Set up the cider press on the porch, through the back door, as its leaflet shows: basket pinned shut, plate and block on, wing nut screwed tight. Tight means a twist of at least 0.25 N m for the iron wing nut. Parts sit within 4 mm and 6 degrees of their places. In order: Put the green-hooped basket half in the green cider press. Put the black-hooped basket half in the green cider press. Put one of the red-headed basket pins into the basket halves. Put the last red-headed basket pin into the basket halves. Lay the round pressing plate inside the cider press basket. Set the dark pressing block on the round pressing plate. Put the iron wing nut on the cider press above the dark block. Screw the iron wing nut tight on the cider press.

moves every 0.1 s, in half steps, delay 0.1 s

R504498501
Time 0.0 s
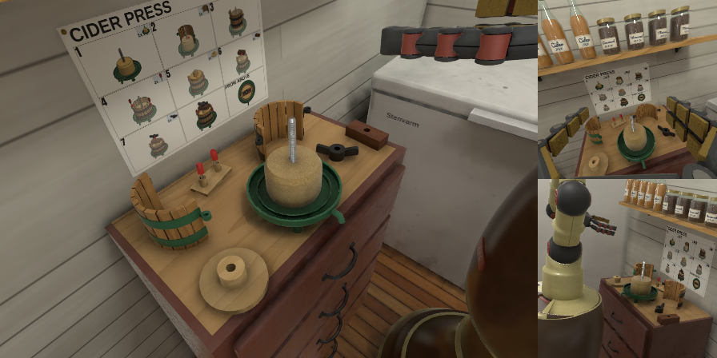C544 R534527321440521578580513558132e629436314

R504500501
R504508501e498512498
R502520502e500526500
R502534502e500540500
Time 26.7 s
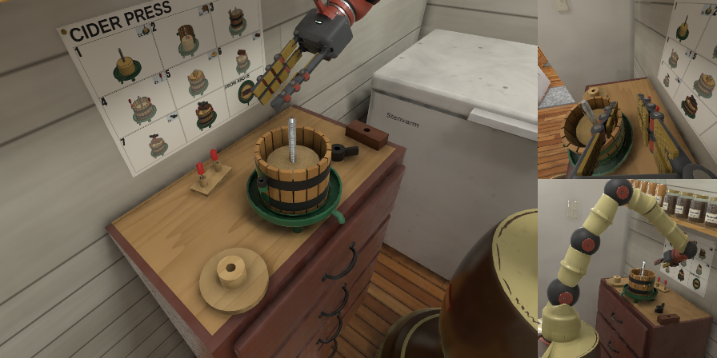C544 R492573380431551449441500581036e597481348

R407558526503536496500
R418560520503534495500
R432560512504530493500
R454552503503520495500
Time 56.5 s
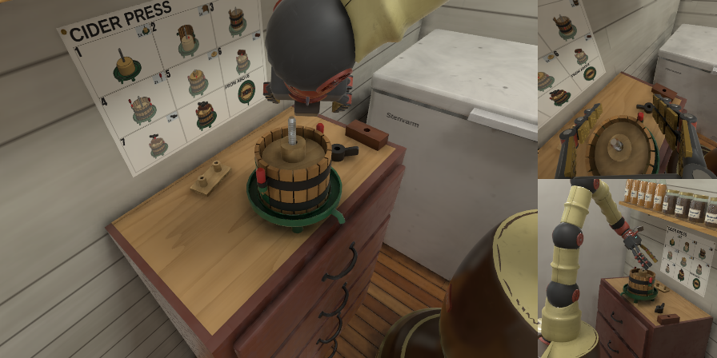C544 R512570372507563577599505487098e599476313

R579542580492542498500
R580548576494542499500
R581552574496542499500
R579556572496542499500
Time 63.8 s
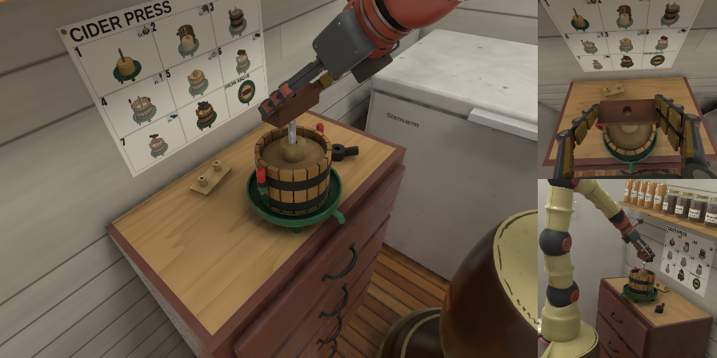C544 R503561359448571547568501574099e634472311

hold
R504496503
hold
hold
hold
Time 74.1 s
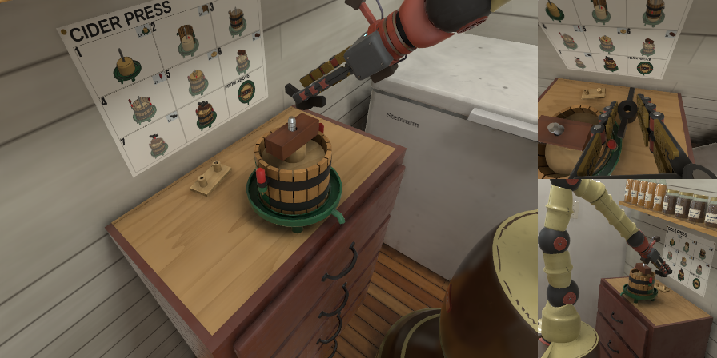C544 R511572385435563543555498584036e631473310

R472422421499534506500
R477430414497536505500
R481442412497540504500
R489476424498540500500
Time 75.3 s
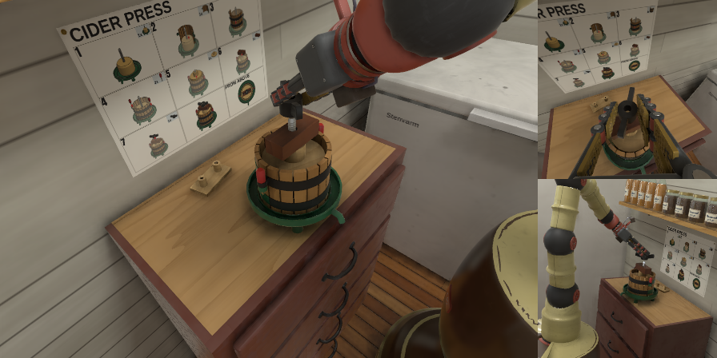C544 R504559356464562570589500546036e624473312

hold
hold
R505496505
hold
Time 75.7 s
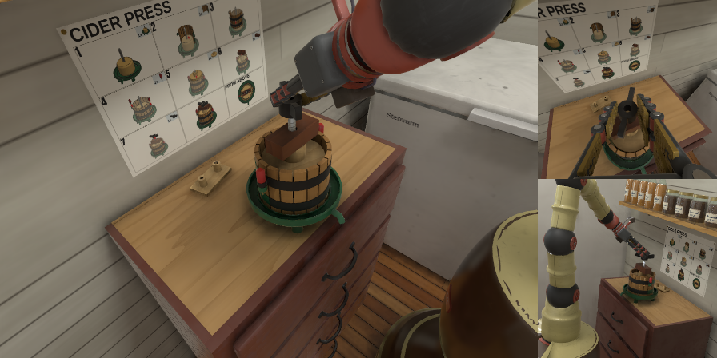C544 R503559356464562570589500546036e624473312

hold
hold
R504502501
R504508503
R505512503
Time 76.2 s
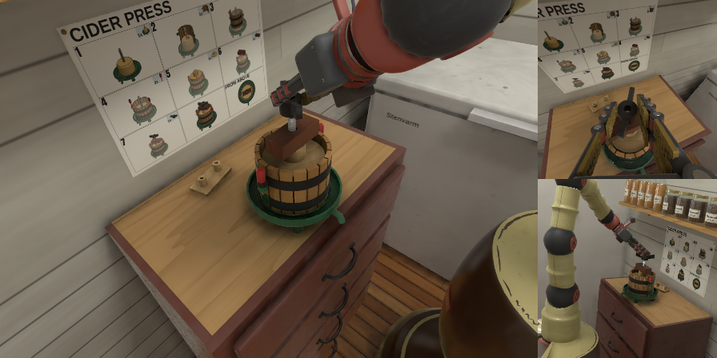C544 R504560357464562570589500546036e624473312

R504510503
R504508501
R504506501
R504506501
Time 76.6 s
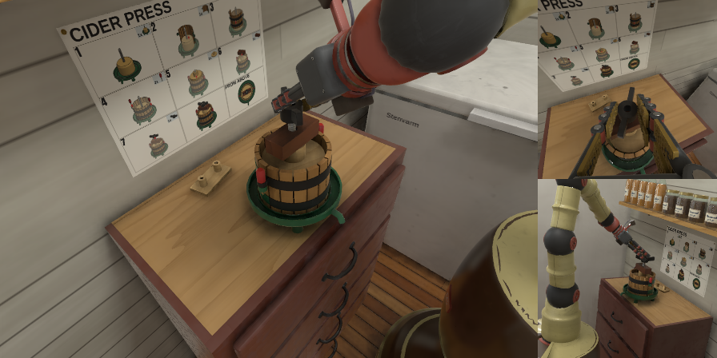C544 R504563357464562570589500546036e622473312

R504504501
R502502500
hold
hold
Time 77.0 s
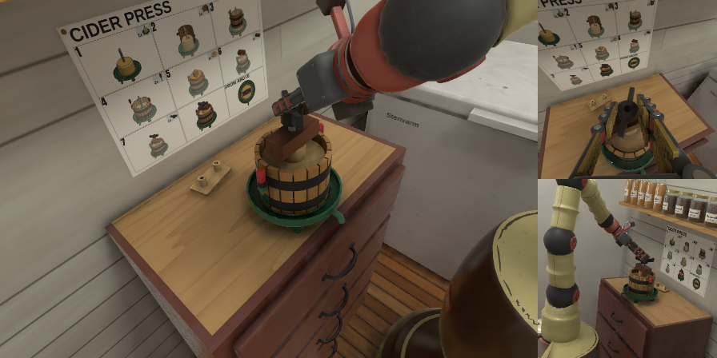C544 R504564357464562570589500546036e622474312

R502500500500510500500
R502500500500522502500
R500500500500532502500
R500500500500534502500
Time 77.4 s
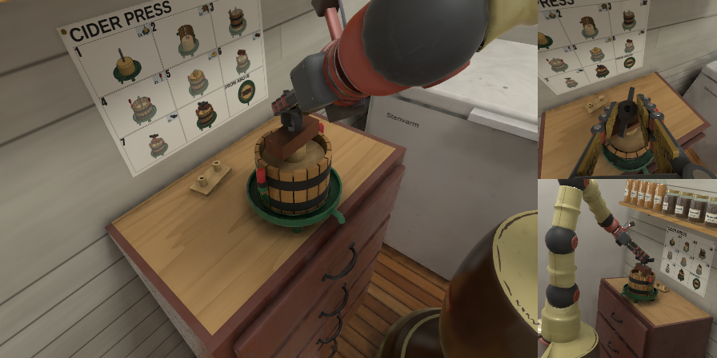C544 R504564357471562573593500537036e618474312

R500500500500536502500
R500500500500536502500
R500500500500532502500
R500502502500524502516
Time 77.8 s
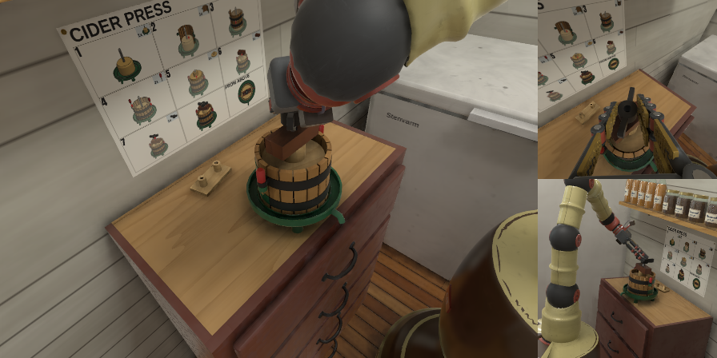C544 R503564357490562578599500513036e606475311

R502502500500514502500
hold
hold
hold
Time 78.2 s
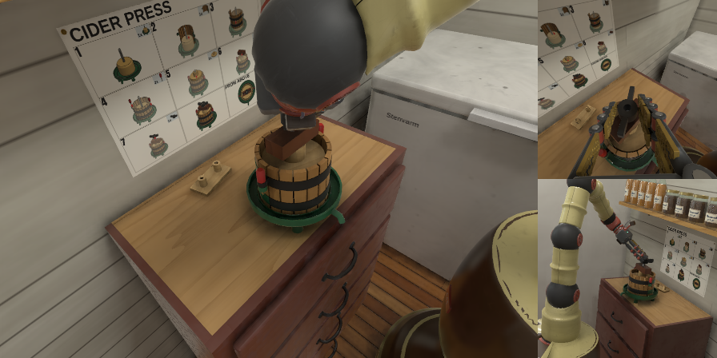C544 R503565357497562579600500504043e599477310

hold
R502494502
R502480502
R504464503500500500460
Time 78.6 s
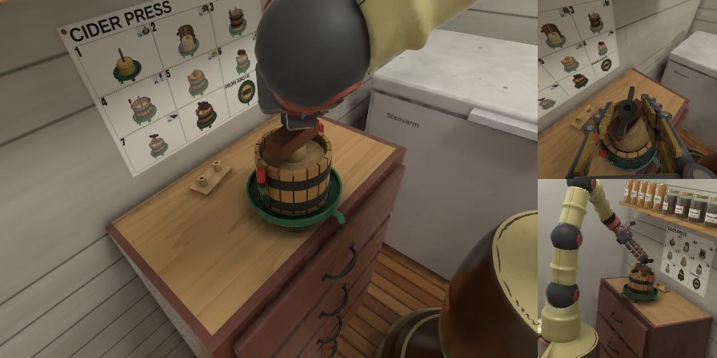C544 R503564357496562579600500504052e600477310

R508454502498496500460
R514456501496488499460
R524470501492480498500
R534484503490472498460
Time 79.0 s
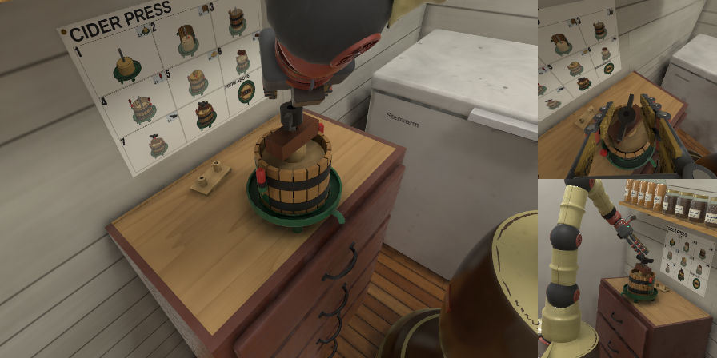C544 R504557357493563577600500510046e605475311

R536494503488468500460
R534496503488468500465
R528496502490474498500
R520496502492482498500
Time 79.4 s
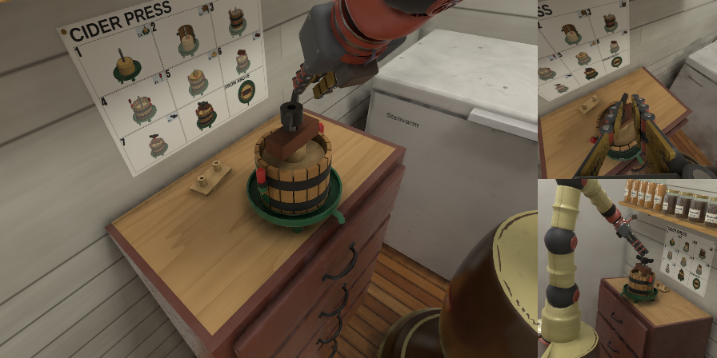C544 R511556357477569569595501531013e623473312

R512498500494490499500
R506496501
hold
hold
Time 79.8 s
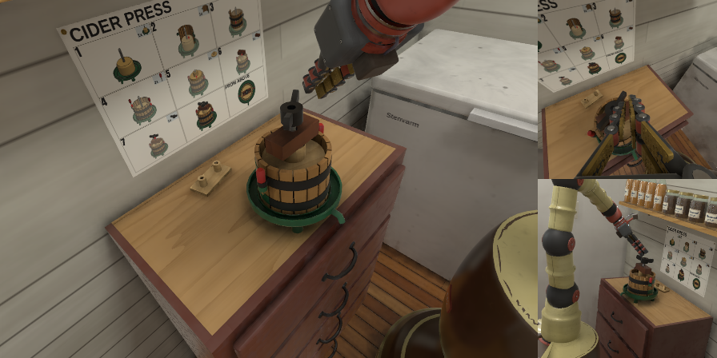C544 R512556357474571565593501537002e629473312

hold
hold
hold
R504512501
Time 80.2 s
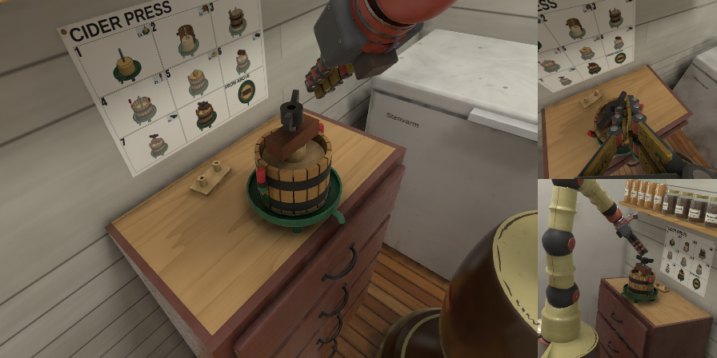C544 R512556357474571565593501537000e629473312

R504528503
R504536503
R502528498502500500500
R496518481
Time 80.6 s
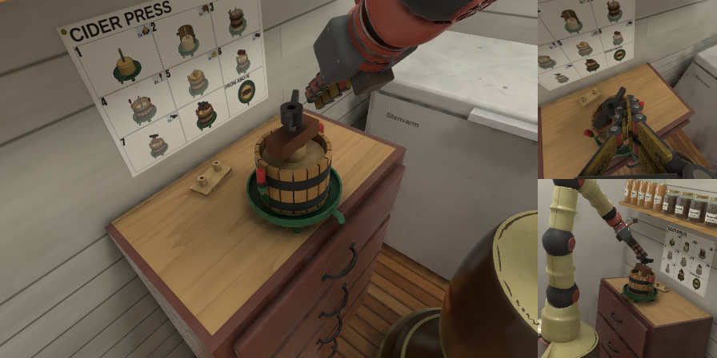C544 R512561358474571566593501536000e628473312

R487510463
R465504454
R445500458
R430500481
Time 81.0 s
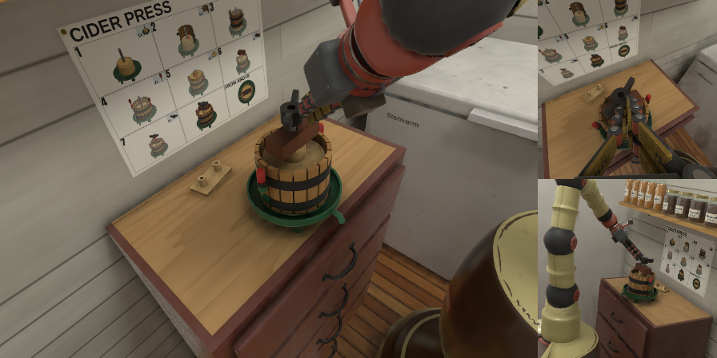C544 R508564350474570566593500536000e623473312

R425498507
R433498537
R449498557
R475498572
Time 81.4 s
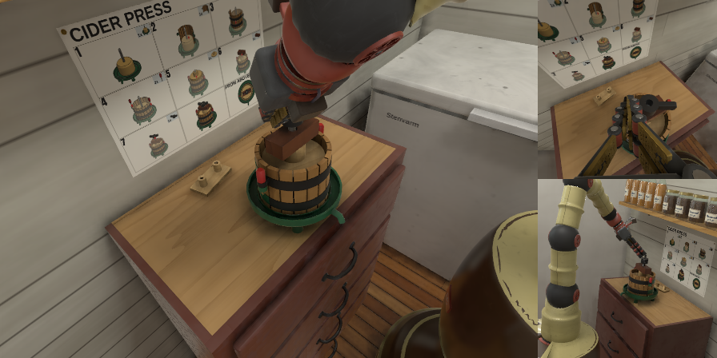C544 R493564353475571566593500536000e609475311

R500498580
R527498575
R552496566
R571496543
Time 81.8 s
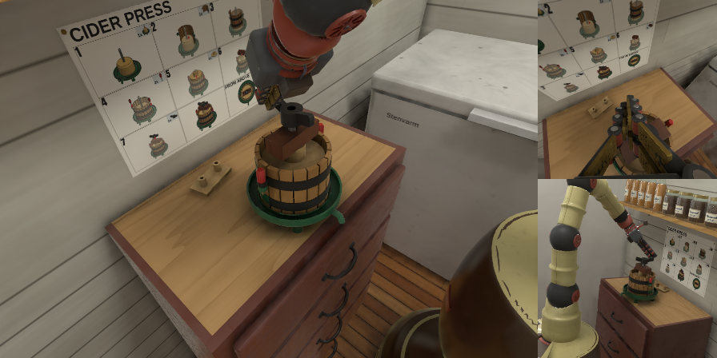C544 R493564367474571566593500536000e607475314

R582496519
R580498488
R572496466
R553498444
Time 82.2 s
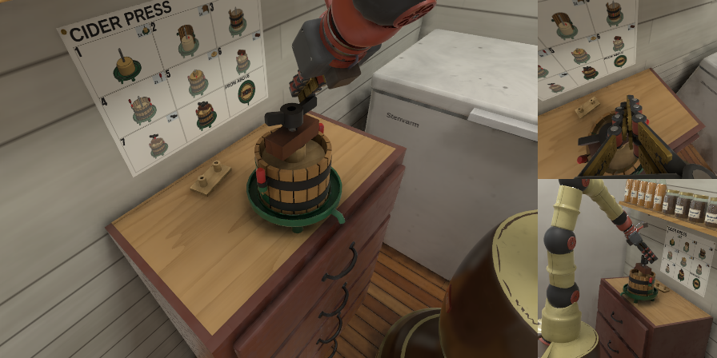C544 R508564369473570566593501537000e620474313

R531500429
R500500422498502498500
R474500427
R449500442
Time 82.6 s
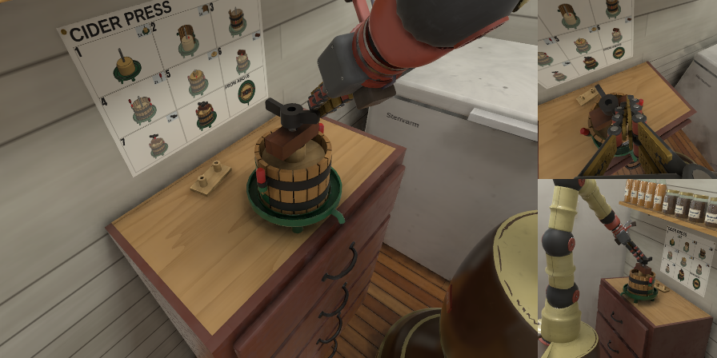C544 R513564355474570566593500536000e627473312

R435500460
R425500488
R426500513
R436500542
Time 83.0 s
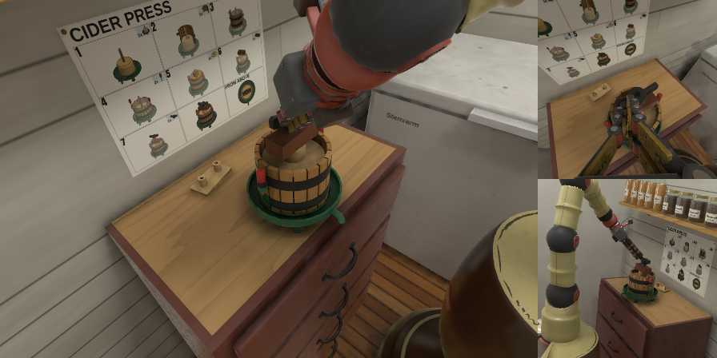C544 R499565349475571566594500535000e614474311

R452498562
R480496578
R506496581
R535496575
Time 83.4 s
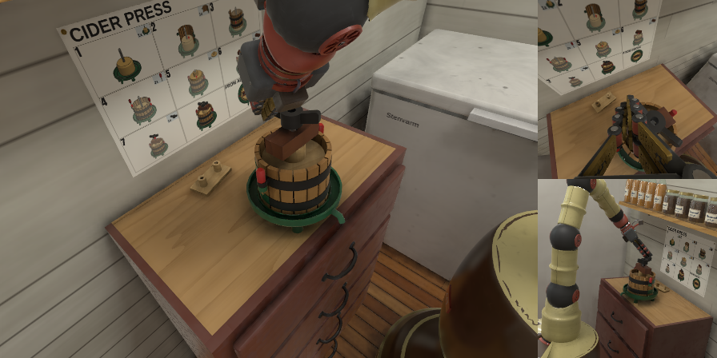C544 R491565361475571566593500536000e604476313

R557496559
R574496536
R582496511
R579498484
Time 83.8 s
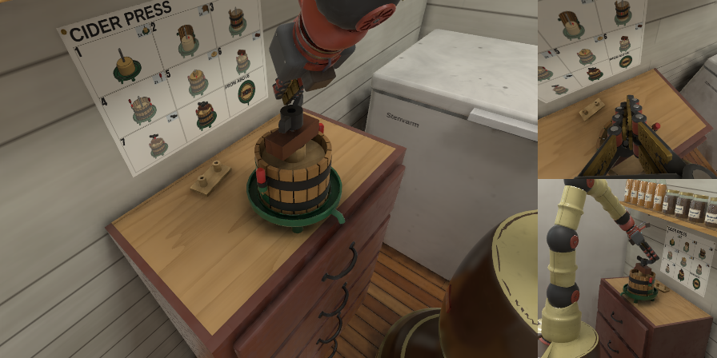C544 R502565371474571566593500536000e613474314

R568498459
R546500438
R524500425
R494500423
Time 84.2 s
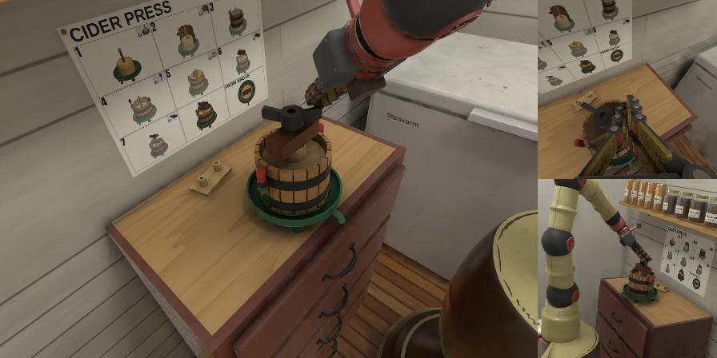C544 R513565362474570566593501536000e626474312

R468498430
R444500445
R429500467
R425500497
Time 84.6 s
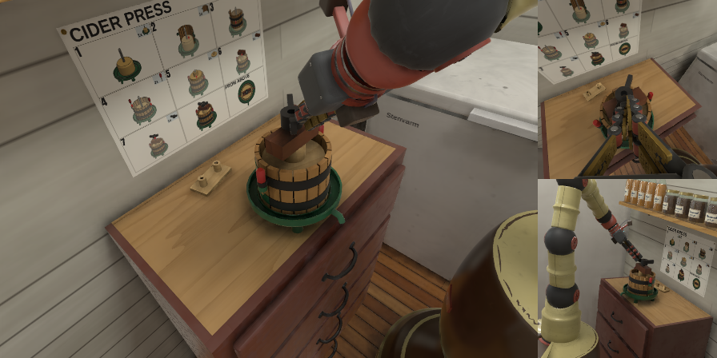C544 R506566349475570566593500536000e620474312

R428500522
R443500549
R459498567
R488498579
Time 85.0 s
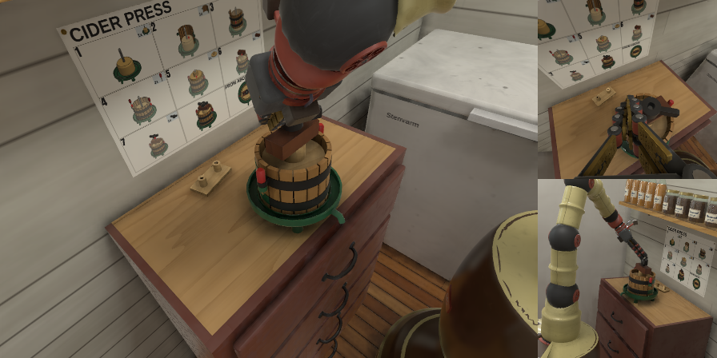C544 R492566354475571566594499535000e606475312

R512498580
R543496570
R562494554
R578496528
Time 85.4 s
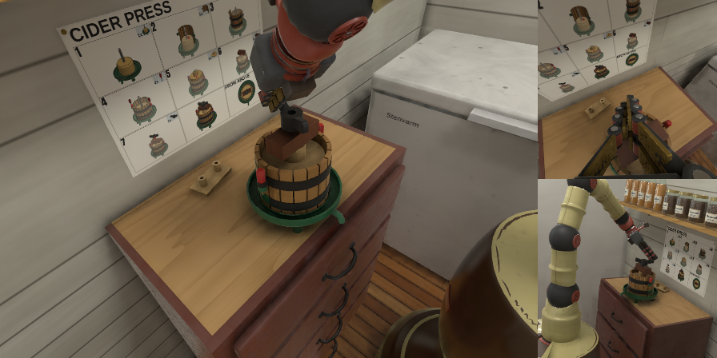C544 R495566369475571566593500536000e607475314

R581498505
R577498475
R563498454
R541498433
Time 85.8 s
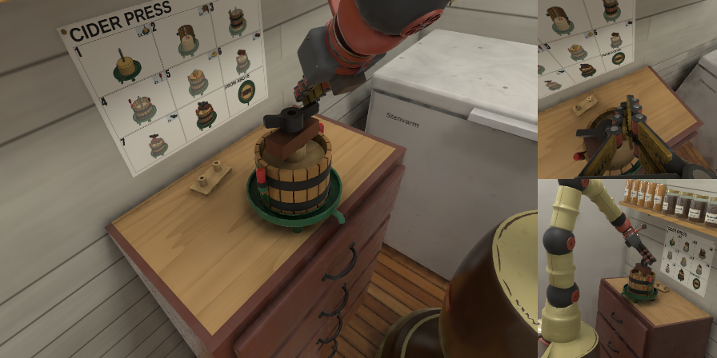C544 R510566368474571566593501536000e621474313

R515500426
R485498425
R461500433
R441502451
